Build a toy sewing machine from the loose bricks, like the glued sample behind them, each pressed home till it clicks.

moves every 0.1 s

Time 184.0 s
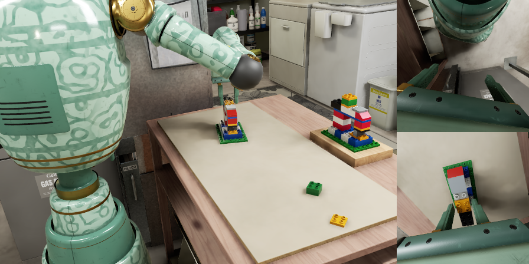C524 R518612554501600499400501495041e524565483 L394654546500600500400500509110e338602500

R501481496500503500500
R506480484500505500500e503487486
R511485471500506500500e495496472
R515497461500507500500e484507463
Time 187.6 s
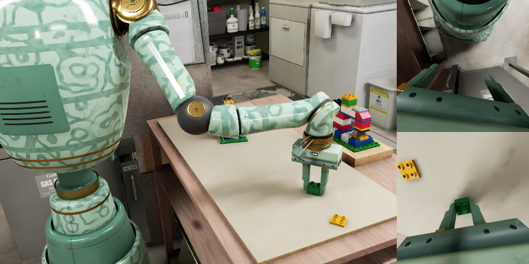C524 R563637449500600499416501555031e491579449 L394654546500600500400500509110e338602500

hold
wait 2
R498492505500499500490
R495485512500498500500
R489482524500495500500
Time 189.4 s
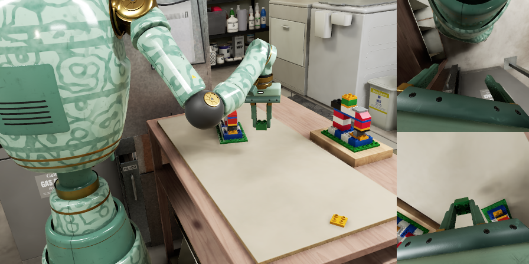C524 R537614508502600499403502524030e497575450 L394654546500600500400500509110e338602500

R482485545501492501500e532486515
R482485545501492500500e534485520
R482484545501493500500e534485525
R482484545501493501500e534484530
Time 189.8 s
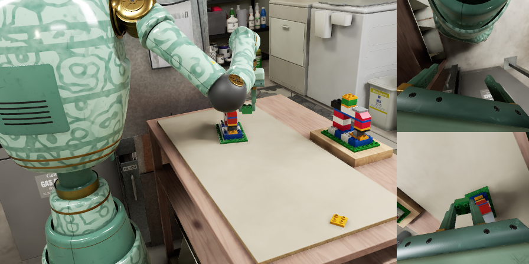C524 R529608527502600500401502513030e512569459 L394654546500600500400500509110e338602500

R482485545501493501500e533482534
R482488545501493500500e530483539
R483492544501493500500e525484541
R487502536501493501500e513495534
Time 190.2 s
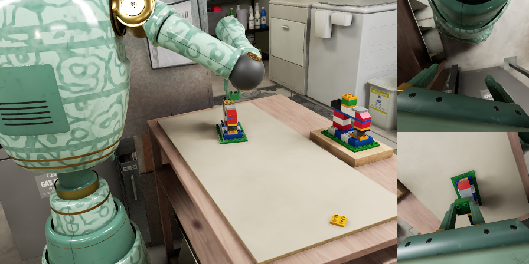C524 R520603547501600500400501502030e525561476 L394654546500600500400500509110e338602500

R491512525501494501500e502507524
R495514513e497510512
R499510505e495509503
R500505501
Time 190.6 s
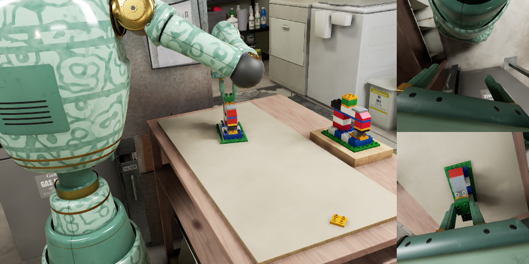C524 R518608554500600501400500496030e524564482 L394654546500600500400500509110e338602500

hold
hold
R501500501
R501500501500499500500
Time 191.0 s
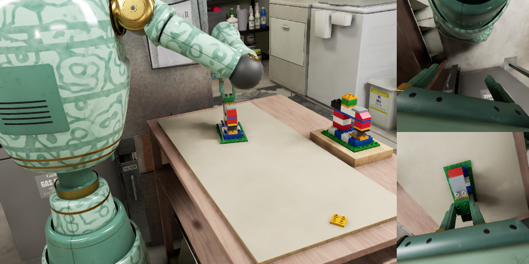C524 R518608554500600501400500496030e524564482 L394654546500600500400500509110e338602500

R500501501
R499501499500500500500
R501501499
R502501500
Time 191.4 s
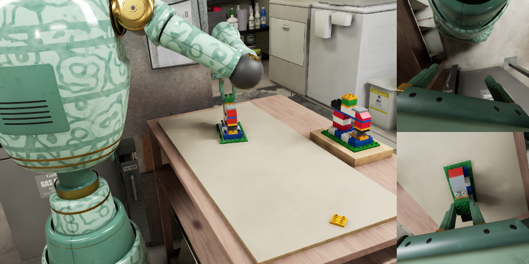C524 R518608554500600501400500495030e524564482 L394654546500600500400500509110e338602500

R501505500
R500509500
R500510500
R501512500
